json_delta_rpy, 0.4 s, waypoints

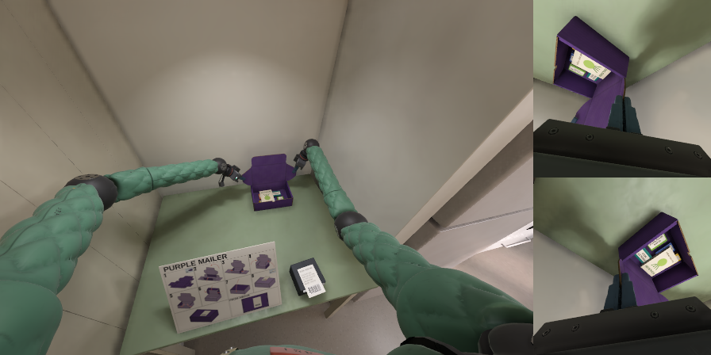R 1014 -253 183, 13 34 -93, -92 39 2, 2. L 978 74 174, 34 -54 -77, 84 55 -1, 2. Base. Head -5 41. Camera 154 -6 914, 74 -6 -67, -8 -100 0

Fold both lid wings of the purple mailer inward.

{"right": {"position": {"x": -7.6, "y": 4.7, "z": -0.7}, "rotation": {"roll": -0.2, "pitch": 0.1, "yaw": -10.3}, "grip": 0.00}, "left": {"position": {"x": -7.6, "y": -7.1, "z": 0.2}, "rotation": {"roll": 0.1, "pitch": 0.7, "yaw": 9.9}, "grip": 0.00}, "base": {"forward": -0.1, "left": 0.0, "turn_left": 0.0}}
